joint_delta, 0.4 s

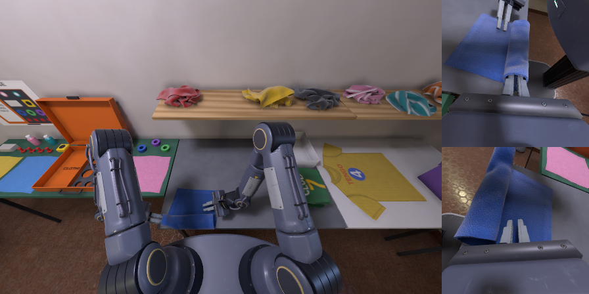R joints -20 66 -7 124 121 39 141, 320 76 22, 5 74 -67, 92 22 31, 10. L joints 12 59 -54 119 60 76 168, 253 266 41, 0 -79 -62, -99 -7 8, 7. Torso joints 519. Base. Head 0 48. Camera 52 2 771, 67 0 -74, 0 -100 0

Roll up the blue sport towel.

R499500499500501498499501 L510488473476469532510502 B500500500 E501500
